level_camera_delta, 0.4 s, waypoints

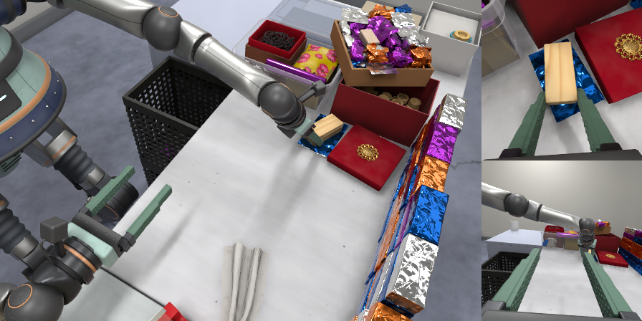R -138 502 342, 49 0 87, 87 0 -49, 66. L 203 679 618, 50 80 33, 57 -2 -82, 44. Camera 1440, 3 79 62, 100 -4 0

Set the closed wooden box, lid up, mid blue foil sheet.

R500500500500500500500 L499505500499500501514
